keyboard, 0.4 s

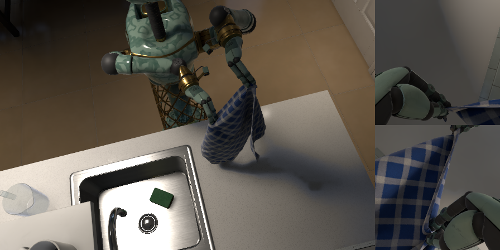R -23 870 411, 35 65 -68, 30 -76 -57, 0, tips 10 34 104, 19 42 105, 3 46 106. L 75 692 423, 51 55 -66, 16 70 70, 0, tips 11 -38 104, 19 -41 105, 3 -38 105. Camera 2182, -10 91 41, 99 11 0

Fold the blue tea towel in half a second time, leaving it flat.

R> d1 z36 thumb -1 -18 2 index -1 16 0 middle 0 11 -1 L> d2
